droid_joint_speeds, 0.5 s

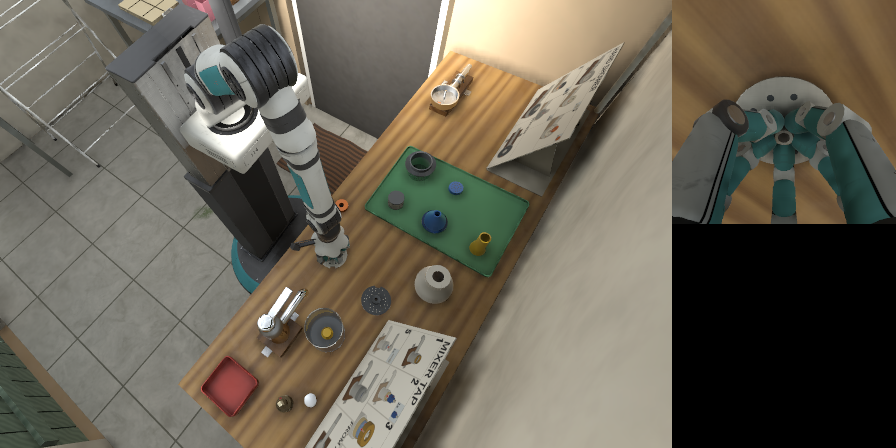R joints 16 46 126 0 8 -99, 419 -105 18, 0 0 -100, 14 99 0, 11, tips 0 -14 145, 13 -4 146, 8 10 145, -8 11 145, -13 -4 146. Torso joints 833. Base. Camera 721 -396 1066, -30 33 -90, 84 54 -8

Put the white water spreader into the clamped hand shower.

[-0.13, -0.17, 0.10, -0.01, 0.07, 0.19, 1.00, 0.000, 0.000, 0.000, 0.000, 0.000, 0.000, 0.000, 0.000, 0.000, 0.000, 0.000, 0.000, 0.001, 0.002, -0.001, 0.000, 0.000, 0.000, 0.000]
